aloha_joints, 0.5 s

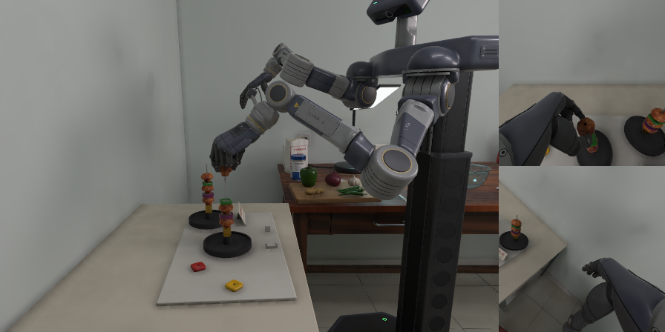R joints -18 108 68 100 -75 -103 -79, 451 -378 383, 0 0 -100, 100 0 0, 96, tips 15 -12 123, 21 106 124, 4 106 125, -13 107 122, -28 104 102. L joints 39 61 -57 93 40 -80 62, 609 164 246, 15 -40 -90, -94 -35 0, 18, tips 15 -23 124, 16 -67 125, 6 -45 63, -10 -42 56, -22 -41 51. Torso joints 602. Base. Camera 633 1039 441, -10 -97 -22, -99 11 -2
[0.683, 1.071, -0.997, 1.621, 0.692, -1.396, 1.079, 0.19, 0.015, -0.023, 0.124, 0.016, -0.067, 0.125, 0.006, -0.045, 0.063, -0.010, -0.042, 0.056, -0.022, -0.041, 0.051, -0.311, 1.890, 1.185, 1.742, -1.303, -1.801, -1.373, 1.00, 0.015, -0.012, 0.123, 0.021, 0.106, 0.124, 0.004, 0.106, 0.125, -0.013, 0.107, 0.122, -0.028, 0.104, 0.102, 0.602, 0.000, 0.000, 0.000]

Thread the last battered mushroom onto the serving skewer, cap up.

[0.721, 0.953, -1.074, 1.610, 0.608, -1.284, 1.060, 0.03, 0.016, -0.034, 0.122, 0.016, -0.056, 0.122, 0.006, -0.045, 0.063, -0.010, -0.042, 0.056, -0.021, -0.041, 0.051, -0.311, 1.890, 1.185, 1.742, -1.303, -1.801, -1.373, 1.00, 0.015, -0.012, 0.123, 0.021, 0.106, 0.124, 0.004, 0.106, 0.125, -0.013, 0.107, 0.122, -0.028, 0.104, 0.102, 0.602, 0.000, 0.000, 0.000]
